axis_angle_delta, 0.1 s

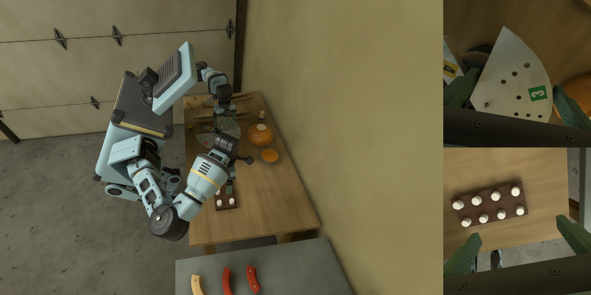R 420 -362 1025, 1 0 -100, 0 -100 0, 110. L 484 94 928, 2 -4 -100, 96 28 0, 106. Base. Camera 331 -851 1769, 9 66 -74, 99 -14 0

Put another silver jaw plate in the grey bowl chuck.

right position: 0.0 0.0 0.0
left position: 0.0 0.1 -0.5; rotation: -1.00 -0.05 0.05 0.1; gripper: 9.7
base: 0.0 0.0 0.0
